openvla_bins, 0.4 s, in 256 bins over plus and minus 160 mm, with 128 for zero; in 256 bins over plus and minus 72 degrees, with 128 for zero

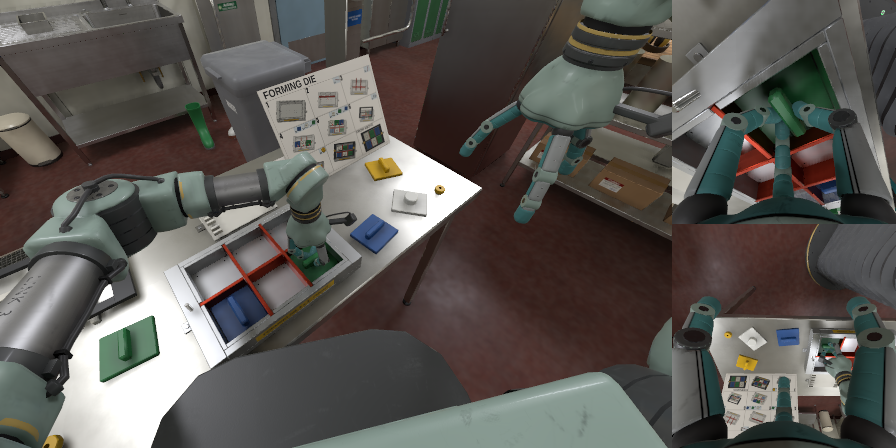R 264 -73 393, 0 65 76, -98 15 -13, 142, tips 0 -82 147, 71 41 147, -71 41 147. L -56 77 650, 1 66 75, 62 59 -52, 10, tips 0 19 147, 6 -7 144, -8 -7 144. Base. Head -11 50. Camera 590, 0 -64 -77

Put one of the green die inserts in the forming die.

126 126 152 128 122 121 235 128 138 128 120 123 128 136 123 128 128 128 128 128 128 128 0 128 143 139 129 116 132 126 117 133 128 128 128 128 128
